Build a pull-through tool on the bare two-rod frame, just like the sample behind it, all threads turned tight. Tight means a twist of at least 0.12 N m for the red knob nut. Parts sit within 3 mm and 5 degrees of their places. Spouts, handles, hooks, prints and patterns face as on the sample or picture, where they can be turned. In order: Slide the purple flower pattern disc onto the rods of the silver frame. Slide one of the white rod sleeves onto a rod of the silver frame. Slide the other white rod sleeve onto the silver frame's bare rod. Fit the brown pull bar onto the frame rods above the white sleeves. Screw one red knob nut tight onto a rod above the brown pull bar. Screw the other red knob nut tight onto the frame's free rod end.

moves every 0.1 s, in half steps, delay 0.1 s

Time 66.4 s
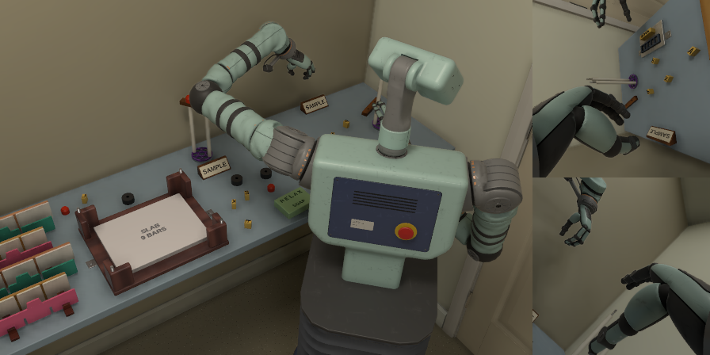C541 R589761616484539591479409535081t513490603i518589604m503590605e650793520 L530745656496586551401490510026t512481604i520441606m505441605e466719582

hold
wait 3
L503496497
R504496499 L506496497
hold
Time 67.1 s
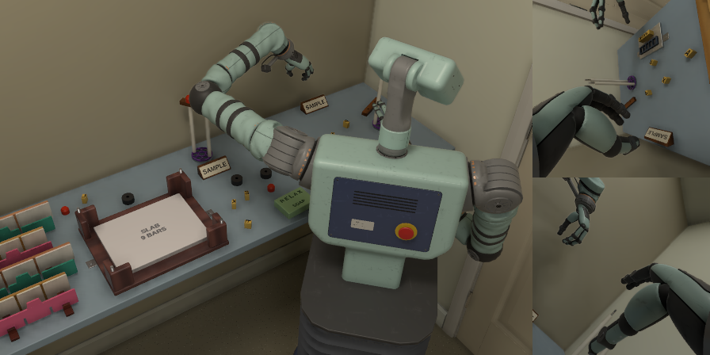C541 R589761616484539591479409535081t513490603i518589604m503590605e650793520 L530746656497587550401490511026t512481604i520441606m505441605e466719582

L503498497
hold
hold
Li499499500
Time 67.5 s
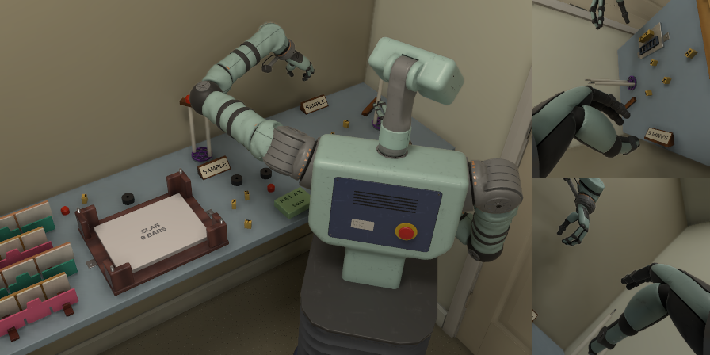C541 R590761616484539591479409535081t513490603i518589604m503590605e651792520 L530746656497587550401490511026t512481604i520441606m505441605e466719583

Lt500507502i498491502m499507495
Lt500517502i497480501m499518481
Lt500525500i495475499m499519469
Lt501523497i495479496m499514466
Li496488497
